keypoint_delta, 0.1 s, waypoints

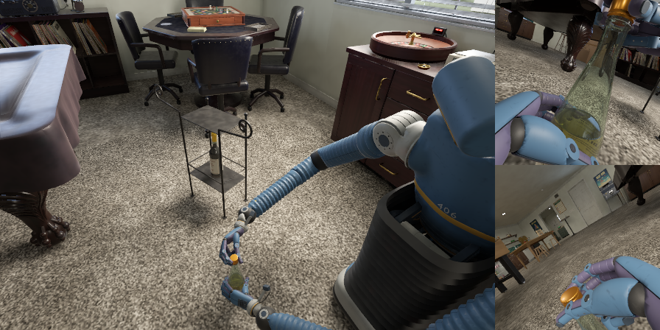R -37 985 662, 25 21 -94, -96 -7 -27, 24, tips 16 29 146, 25 70 143, 5 68 143, -9 34 59. L -33 1161 678, -7 41 91, 99 11 3, 73, tips 15 -3 147, 23 -90 142, 6 -91 143, -11 -95 138. Camera 1270, 0 60 80, 100 0 0

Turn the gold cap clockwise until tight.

R516499503453498485480500501t504538492i495473489m501476488r500500500 L500501499485497500515500501t499465500i499530495m500518497r500509500
